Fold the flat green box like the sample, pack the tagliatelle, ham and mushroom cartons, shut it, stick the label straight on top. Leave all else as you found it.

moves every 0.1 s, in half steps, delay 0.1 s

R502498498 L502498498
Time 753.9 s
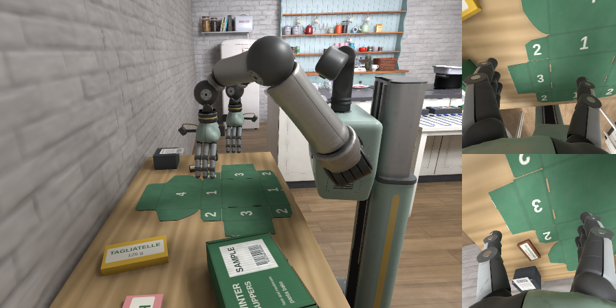C520 R504600552501600500484500401126t500425645i523574647m500574647r477574647e562514598 L481591469500600500516500599126t500576645i523426647m500426647r477426647e522508405

R502496498 L502496498
R502486500e496488499 L502486498e498488502
R502474500e496474499 L502474498e498476502
R502462498e496464499 L502462500e498464502
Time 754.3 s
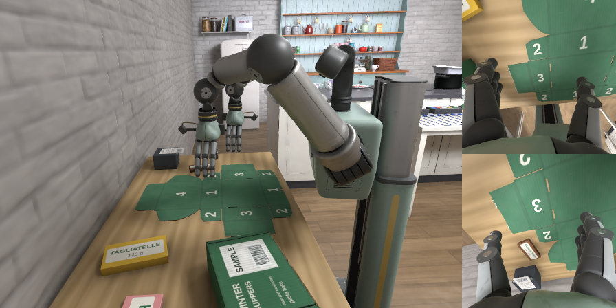C520 R504597552501600500484500401126t500425645i523574647m500574647r477574647e562511598 L481587469500600500516500599126t500576645i523426647m500426647r477426647e522505405

R502454498e498458498 L502456498e499460504
R500448498e499456496 L500448498e501456504
R502450498e498458498 L502450498e501458504
R502456498e498460498 L502456500e499460504
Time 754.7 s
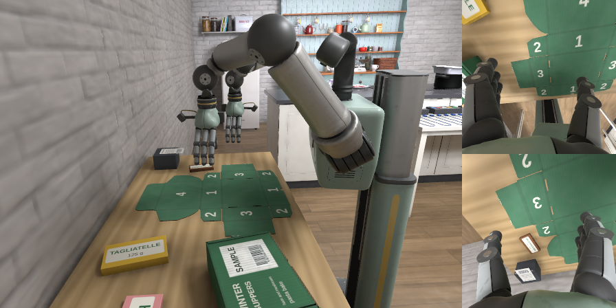C520 R504585552501600500484500401126t500425645i523574647m500574647r477574647e562502597 L481576469500600500516500599126t500576645i523426647m500426647r477426647e522495405

R502462500e496462499 L502464500e497464504
R502460500e496462499 L502462498e498462502
R502458498e496460499 L502458498e498462502
R502460498e496460499 L502460498e498462502
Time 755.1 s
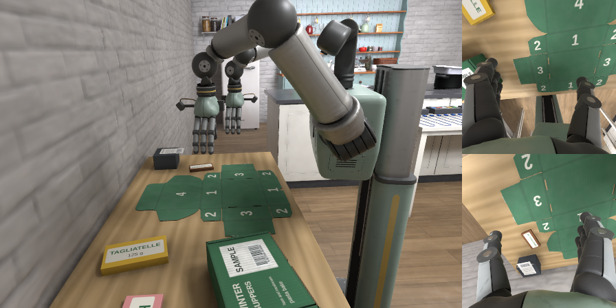C520 R504577552501600500484500401126t500425645i523574647m500574647r477574647e563493597 L480568469500600500516500599126t500576645i523426647m500426647r477426647e522486405

R502462498e496462499 L502462498e498462502
R502460498e496460499 L502460498e498462502
R502458498e496460497 L502456498e497460504
R502460498e496460497 L502458498e497460504
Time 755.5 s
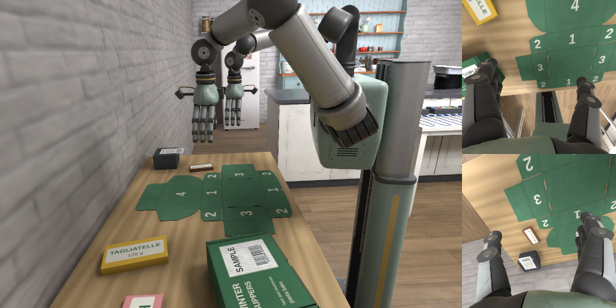C520 R504568552501600500484500401126t500425645i523574647m500574647r477574647e562484597 L481559469500600500516500599126t500576645i523426647m500426647r477426647e522478405

R502460498e496460499 L502460500e497462504
R502460498e496460499 L502460498e497462504
R502460500e496460499 L502460498e498462502
R502466500e494464501 L502468498e494464501
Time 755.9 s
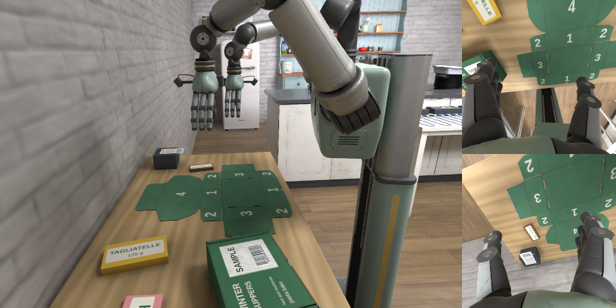C520 R504560552501600500484500401126t500425645i523574647m500574647r477574647e562475597 L481550469500600500516500599126t500576645i523426647m500426647r477426647e522469405

R502476498e492472500 L502478498e492472500
hold
hold
hold
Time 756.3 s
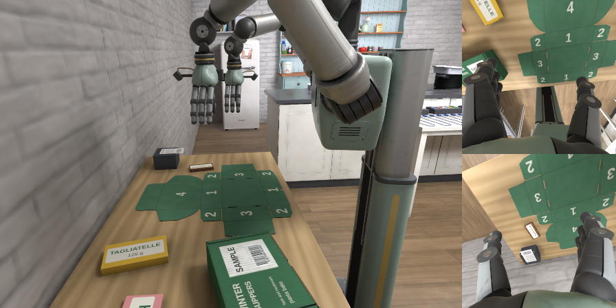C520 R504557552501600500484500401126t500425645i523574647m500574647r477574647e562472598 L481548469500600500516500599126t500576645i523426647m500426647r477426647e521465405

hold
R502496498
hold
B496497502
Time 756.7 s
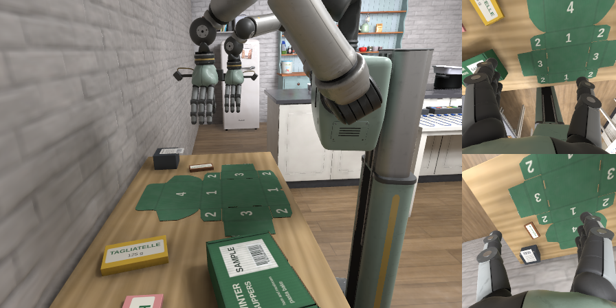C520 R504557552501600500484500401126t500425645i523574647m500574647r477574647e562472598 L481548469500600500516500599126t500576645i523426647m500426647r477426647e522465405

B487492506
L506496501 B477487510
B467481514
B460476518
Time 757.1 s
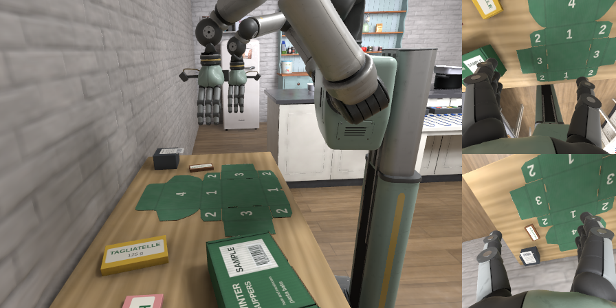C520 R511557552501600500487500401126t500425645i523574647m500574647r477574647e569472601 L490548469500600500513500599126t500576645i523426647m500426647r477426647e534465406

B453472521
B449470523
B445468524
B446467524
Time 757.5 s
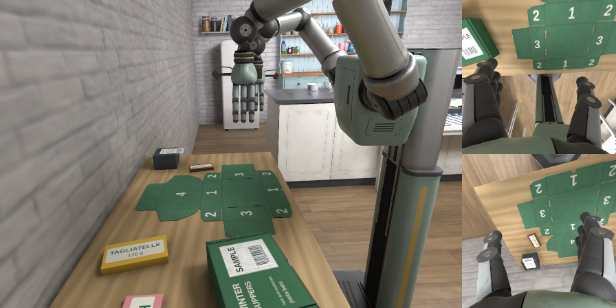C520 R531557556501600500494500400126t500425645i523574647m500574647r477574647e585472608 L516548472500600500506500600126t500576645i523426647m500426647r477426647e563465412

B446467524
B448468524
B451471522
B457475520
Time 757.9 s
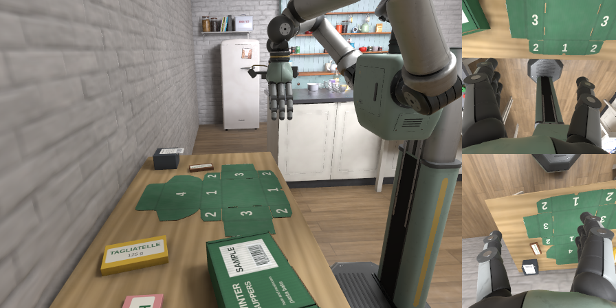C520 R551557561501600500501500400126t500425645i523574647m500574647r477574647e600472616 L542548476500600500499500600126t500576645i523426647m500426647r477426647e593465420

B465480516
B473484512
B482489508
B492495504
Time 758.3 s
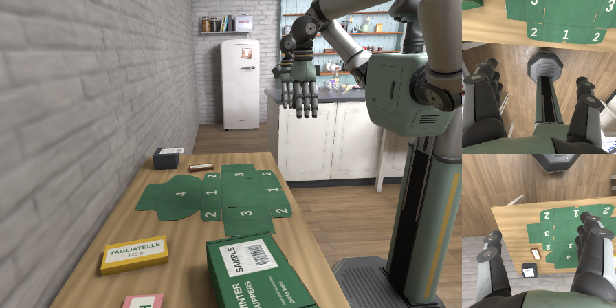C520 R562557565501600500505500400126t500425645i523574647m500574647r477574647e608472621 L556548479500600500495500600126t500576645i523426647m500426647r477426647e609465425

hold
hold
hold
hold
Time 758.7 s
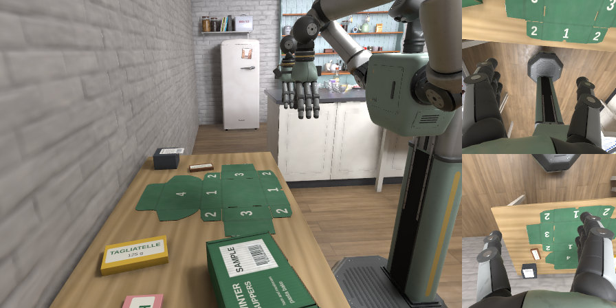C520 R561557564501600500505500400126t500425645i523574647m500574647r477574647e608472621 L555548479500600500495500600126t500576645i523426647m500426647r477426647e610465425

hold
hold
hold
hold
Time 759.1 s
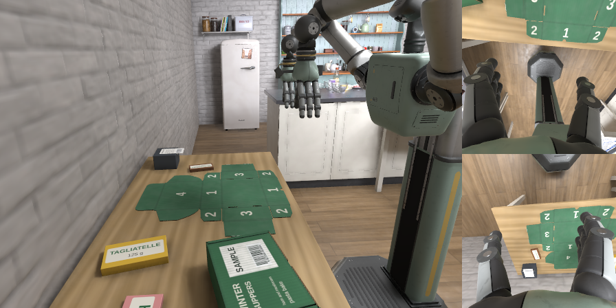C520 R562557565501600500505500400126t500425645i523574647m500574647r477574647e609472622 L556548479500600500495500600126t500576645i523426647m500426647r477426647e610465425

hold
R467530493494498509500t500501500i500499500m500499500r500499500 L480518490500470500500t500499500i500501500m500501500r500501500
R433562489489498516500t500504500i500496500m500496500r500496500 L458538484500440500500t500495500i500505500m500505500r500505500
R415576487488498518500t500508500i500492500m500492500r500492500 L445548481500430500500t500492500i500508500m500508500r500508500
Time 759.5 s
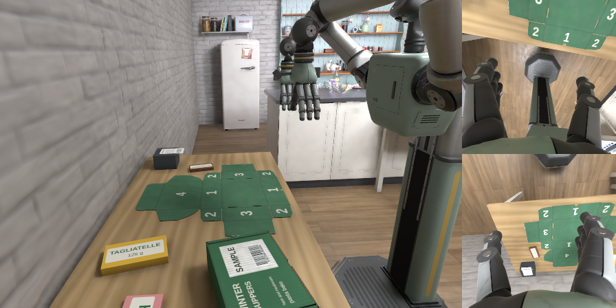C520 R552566563494600495506495400126t500427645i523571647m500571647r477571647e605476623 L550553477500600500467500594126t500573645i523429647m500429647r477429647e606468425

R413576485488498520500t500510500i500490500m500490500r500490500e447562510 L443548480500430500500t500490500i500510500m500510500r500510500
R418574484488498520500t500510500i500490500m500490500r500490500e451566513 L449546480500430502500t500490500i500510500m500510500r500510500
R421574486488496520500t500508499i500490499m500490499r500490499e453576513 L453546480500430502500t500491500i500510500m500510500r500510500
R421574486487496522500t500507499i500489499m500489499r500489499 L451544480500430502500t500493500i500511500m500511500r500511500
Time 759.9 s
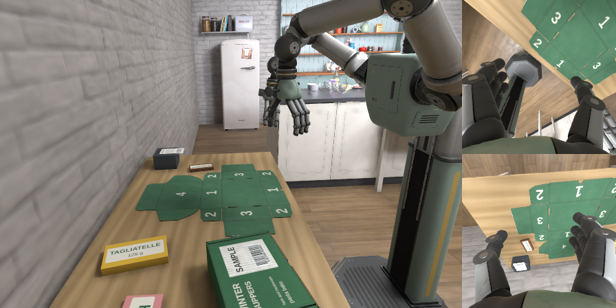C520 R533583559481597486510487401102t500438645i523558647m500558647r477558647e594490625 L538564472500600500423500564102t500562646i523442647m500442647r477442647e597477425

R419574486486498522500t500506500i500489500m500489500r500489500 L449544482500430500500t500494500i500511500m500511500r500511500
R417574486486498520500t500507500i500489500m500489500r500489500 L449546482500430500500t500494500i500511500m500511500r500511500
R417574486488498520500t500507500i500489500m500489500r500489500 L449546480500430502500t500493500i500511500m500511500r500511500
R419572488488498520500t500509500i500495500m500495500r500495500 L451544480502432502500t500492499i500511500m500511500r500511500
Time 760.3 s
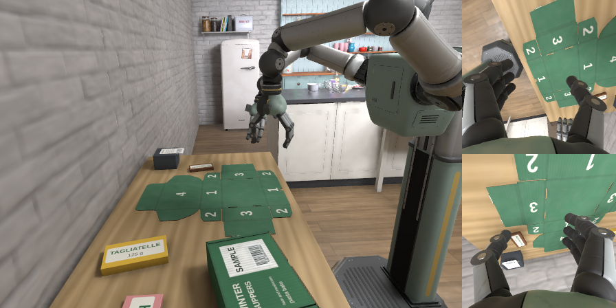C520 R517597556469592477513480403085t500444645i523546647m500546647r477546647e586503624 L527574469501600500402501521085t500556646i523453647m500453647r477453647e589486427

R418570490490498518500t500509500i500495500m500495500r500495500e465556479 L456544483504432501500t500491499i500511500m500511500r500512500e472542507
R412568493494498511500t500510500e457550459 L469542490512432502500t500490500i500505500m500505500r500505500e483544482
R409562496497498505500t500501500i500498500m500498500r500498500e453560448 L481540494519434506500t500490500i500505500m500505500r500505500e497548453
R409562498t500512499i500492499m500492499r500492499e454572444 L487540491523434509500t500490500i500504500m500504500r500503500
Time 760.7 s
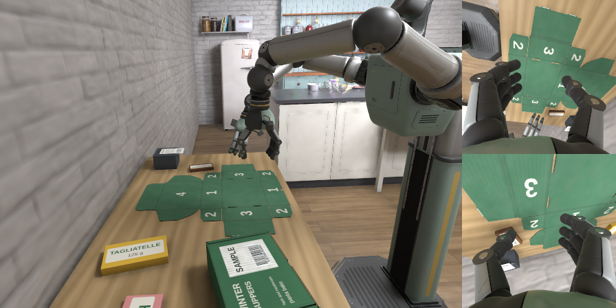C520 R494614555463589472516476404072t500452645i523542647m500542647r477542646e578515617 L519585466496599510407500464064t500545645i523463647m500463647r477463647e585496422

R415556497t500500499i500499500m500499500r500499500 L489540494523436509500t500490500
R449534498t500503499 L488538498523436507500t500497499i500503499m500503499r500503499
Rt500501500 L488540498525434507500t500487498i500508499m500508499r500509499
R502496500 L488538498523434509500t500498500i500500499m500500499r500501500
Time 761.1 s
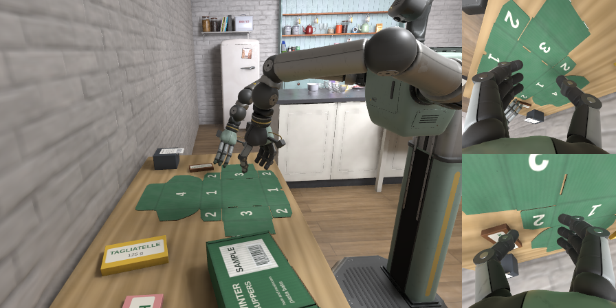C520 R485621555462588472516476404067t500456645i523540646m500540646r477540646e572524609 L515594465482596522436505423049t500536644i523469646m500469646r477469646e588508409

L488540498523434507500t500495500i500501500m500501500r500501500
L488540500525436507500t500502501i500496501m500496501r500496501
L484544499525434507500r500497500e514550470
L478542498521442506500e505540487
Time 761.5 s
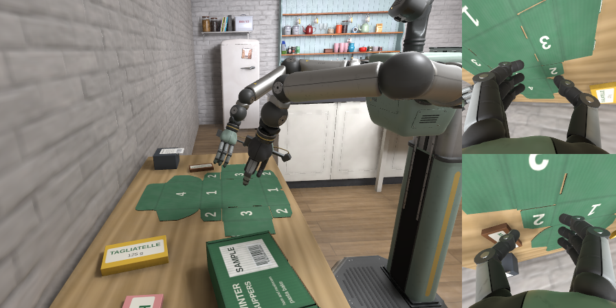C520 R485620554462588472516476404066t500457645i523541647m500541647r477541647e572524609 L512603465467591525474517405051t500535645i523466647m500466647r477467647e592519400

L468544498515454505500
L444550495509472504500
L422554493
L412558491
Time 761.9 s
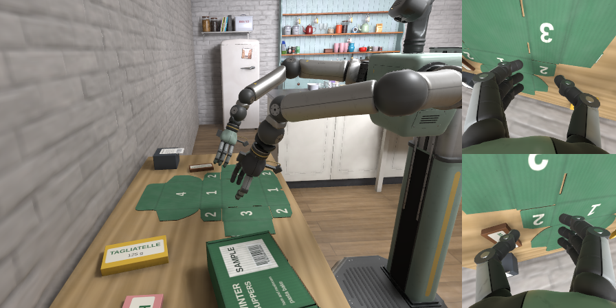C520 R485620554462588472516476404066t500457645i523541647m500541647r477541647e572524609 L500614464459588523496524403053t500536645i523465647m500465647r477465647e588527405

L416554491
R502498500 L450532494
hold
L504496499
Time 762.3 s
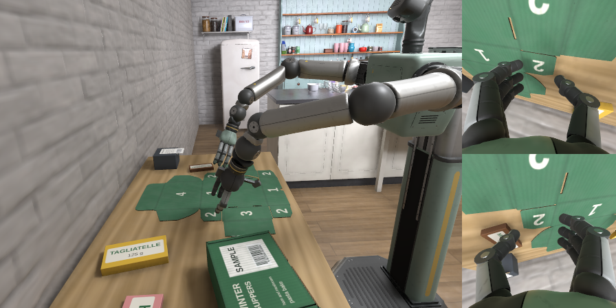C520 R485621554462588472516476404066t500457645i523541647m500541647r477541647e572524609 L488622462460588523495524403053t500536645i523465647m500465647r477465647e582533414

hold
hold
hold
R502524502 L505524495
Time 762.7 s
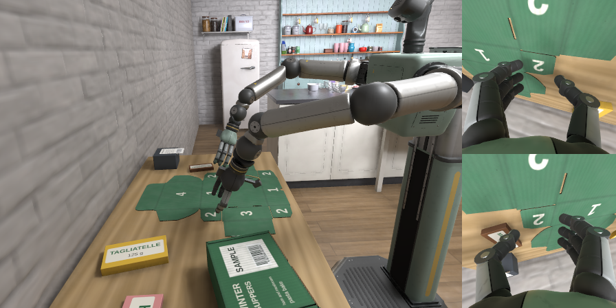C520 R485621554462588472516476404066t500457645i523541647m500541647r477541646e572524609 L488622462459588523495524403053t500536645i523465647m500465647r477465647e582533413

R503546505 L508544489e495524507
R505550503 L508546489e496522507
R502536502 L505534495e496518509
R504526503 L504526499
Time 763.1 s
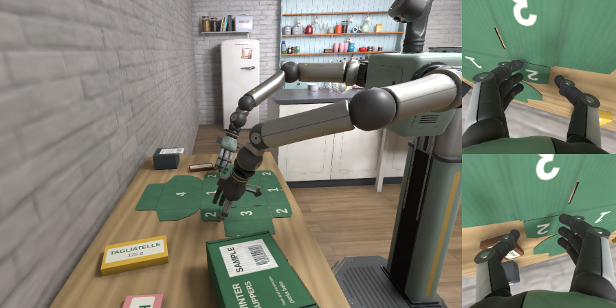C520 R485631555462588472516476404065t500458645i523541647m500541646r477541646e571529608 L489631460459588523495523403052t500535645i523465647m500465647r477465647e582537414

R504518501 L504518501
R504516501 L504516501t500501500
hold
Rt500498500
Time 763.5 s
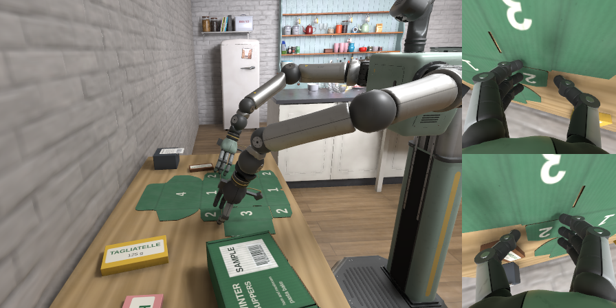C520 R485631555461588473516477404064t500459644i523541647m500541646r477541646e571530607 L489632460458588522495522403051t500534644i523465647m500465647r477465647e582537414

hold
R506512499t500497501 L508512502t500503501
R515506499 L522506502
R529498500t500496501 L542500504t500504501
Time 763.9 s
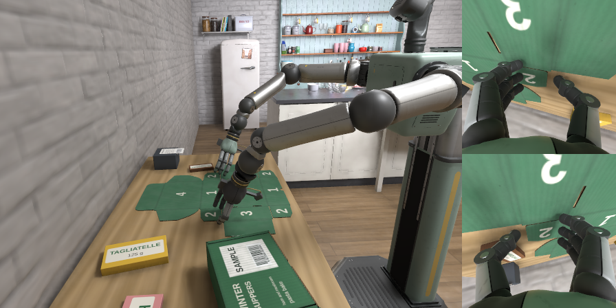C520 R486631555461588473517478404065t500458645i523541646m500541646r477541646e571530608 L491632460459588523495522403051t500535644i523465647m500465647r477465647e582537413

R549498502t500497501 L565498503t500504501
R561498500t500497501 L577500501502502498500t500504501
R567500501498502498500e519488536 L573500500
R565500501 L559502500
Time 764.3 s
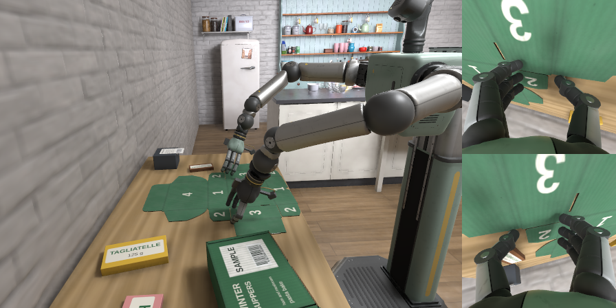C520 R498630555462588473516477404068t500456645i523541646m500541646r477541646e575527616 L505631461459588523494523403053t500537645i523465647m500465647r477465647e589536403

R555502501498502498500 L535502501e513496484
R542502502t500501500e514504523
R524502503t500501500e507512514
L504502501
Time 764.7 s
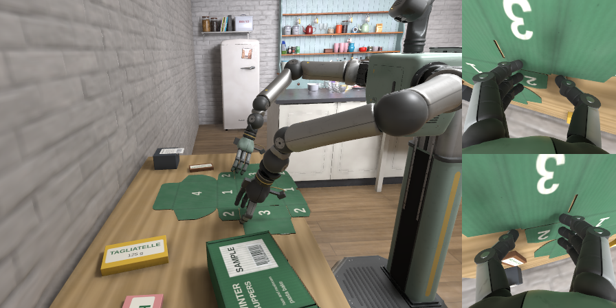C520 R505630556462588473515477404067t500456645i523541647m500541646r477541646e578527621 L508631461459588523494523403054t500537645i523465647m500465647r477465647e591536401

Rt500501500 Lt500501500
hold
R502498498 L504498501500502498500t500503500i500498500m500498500r500498500
R504476493501500496500 L505478503498504500500t500507500i500494500m500494500r500494500
R505454483506502491500 L511454508496510501500t500511500i500491500m500491500r500491500
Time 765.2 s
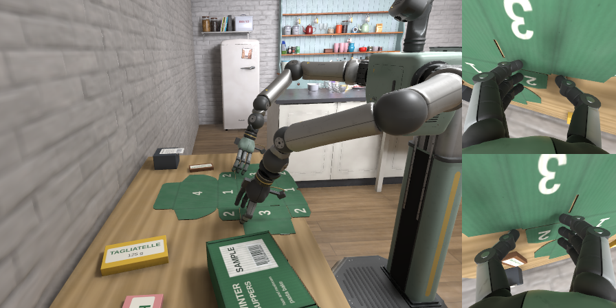C520 R505630556463589473515477404066t500457645i523541647m500541647r477541646e578526621 L508631461460589523493523403056t500538645i523465647m500465647r477465647e591534401

R520454453517504477500 L534454523485526503500t500511500i500489500m500489500r500489500
R538470424527506458500e439464364 L560468538475540505500t500510500i500489500m500489500r500489500
R547480409534506452500e438470320 L573478545470548506500t500510500i500488500m500488500r500488500
R545484415534506454500e457486318 L571480543468550506500e486462520
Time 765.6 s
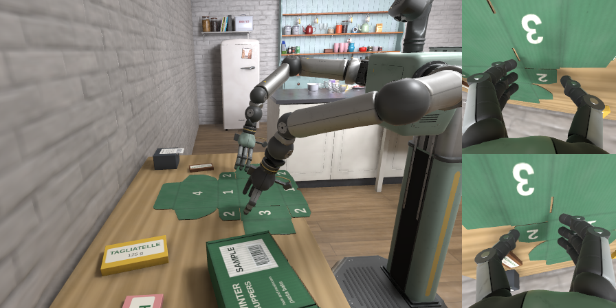C520 R511622544482598487508488401066t500457645i523541646m500541646r477541646e569519598 L517623467462590520471509405079t500550645i523453647m500453647r477453647e591528401

R531486445520504469500 L574478547468550508500e480458531
R514492482 L574478549468548508500i500498499m500498499
L575478552466550506500
L573478551466550506500
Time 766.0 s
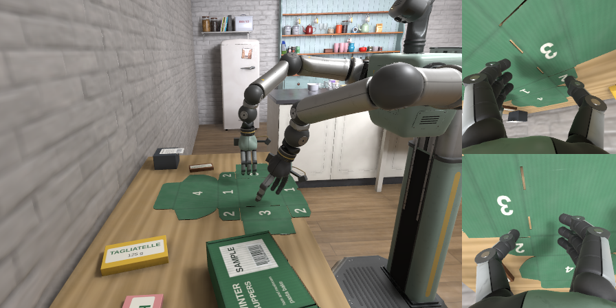C520 R516620535500600500505500400066t500457645i523541647m500541647r477541646e566518583 L534617478463592511434482427091t500555645i523446647m500446647r477446647e586519408

L572480547468548506500
L573480545468548506500
L573480545468550506500
L572482547468548506500e470464588
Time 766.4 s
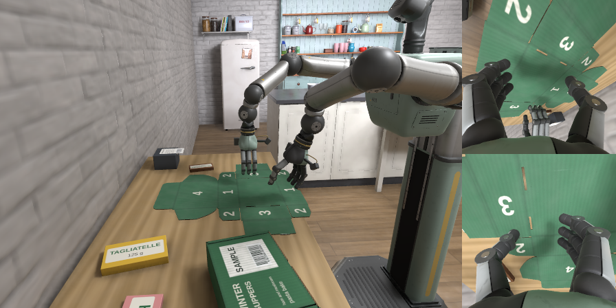C520 R516621535500600500505500400066t500457645i523541647m500541647r477541646e566518582 L548614487462592504416467458092t500555645i523446646m500446646r477446647e580511422

L570486549469546510500e471466602
L565496552473540515500e476462630
R502500500 L546524554481522523500e480482663
L528548554491506533500e484524682
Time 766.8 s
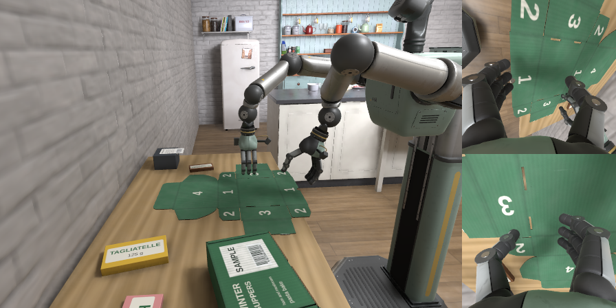C520 R516621535500600500505500400066t500457645i523541647m500541647r477541646e566518582 L561612498453588498412453495092t500555645i523446646m500446646r477446647e575504451

L517550548498500530500
L511526529501500516500
hold
hold
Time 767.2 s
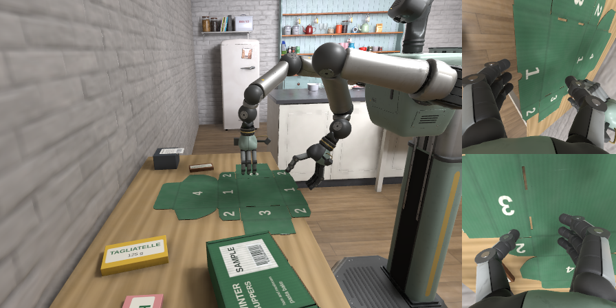C520 R516621536500600500505500400066t500457645i523541647m500541646r477541646e566518582 L564620507439579497421439496092t500555645i523446646m500446646r477446647e574511472

L503500496500500500500
hold
hold
hold
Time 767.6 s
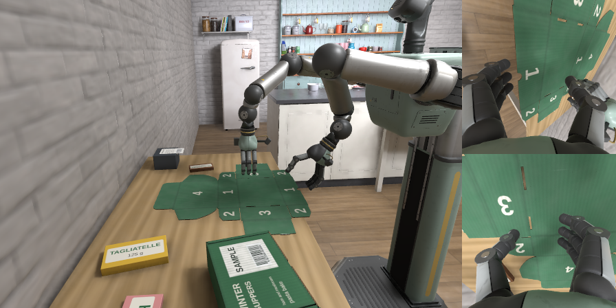C520 R516621535500600500505500400066t500457645i523541646m500541646r477541646e566518582 L564620507439579497421439496092t500555645i523446646m500446646r477446647e574511472

R504498501 L504496499
L506496499
R504496499
hold
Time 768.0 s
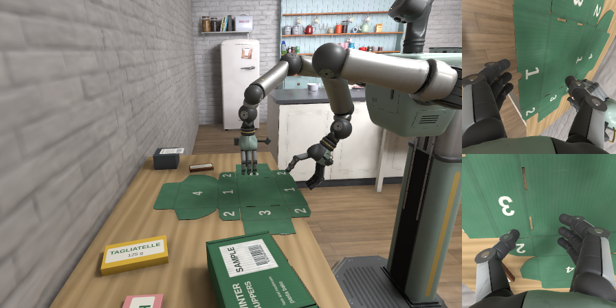C520 R516621536500600500505500400066t500457645i523541646m500541646r477541646e566518583 L565620507439579497421439496092t500555645i523446646m500446646r477446647e574511473

hold
R502522498 L496526499499500504500e499512516
R502546498 L490550498499500506500e498532528
R502550498 L482548498501500504500e496538511
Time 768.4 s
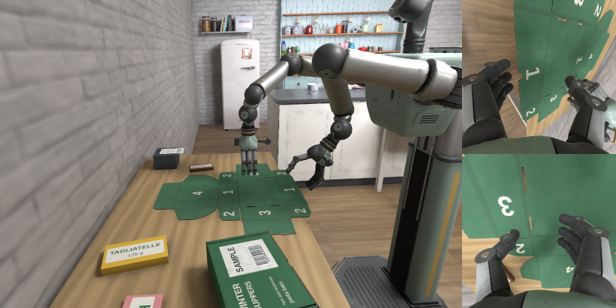C520 R516624535500600500505500400066t500457645i523541646m500541646r477541646e566521582 L564624507437578497422437497092t500555645i523446646m500446646r477446647e574514476

R502538498 L474534499502500502500
R502528498 L464516497
R502520498 L462502497
R502510498 L476498497
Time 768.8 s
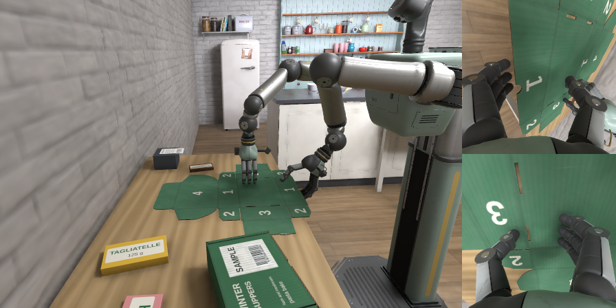C520 R516632535500600500505500400066t500457645i523541646m500541646r477541646e565525581 L557630506436577497423436496092t500555645i523446646m500446646r477446647e573517472

R504506501 L492498498
Rt500501499
hold
Ri500501501m500501500 L500496498500500498500t500497500r500502500
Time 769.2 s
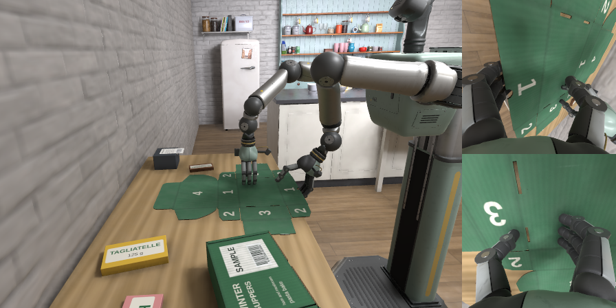C520 R516632535500600499505499400066t500457645i523540646m500540646r477541646e565526581 L554630506436577497423436496093t500555645i523445646m500445646r477446647e573517471

R504510501i500502501m500502501 L498480498501500486500t500494500r500505500
R504512501 L492464498502500472500
L476456499502500458500t500497500r500505500
Rt500499501 L457456500502500447500r500501500
